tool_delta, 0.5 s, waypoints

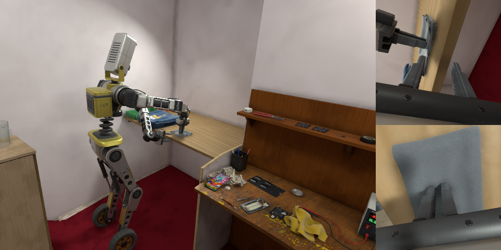R -17 649 1729, -9 99 11, 76 0 65, 12. L -108 661 1624, 67 27 69, -19 96 -19, 45. Base. Camera 1492, 2 32 95, 100 -6 0

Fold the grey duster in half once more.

R500502502500500501500 L500500499 B501500500
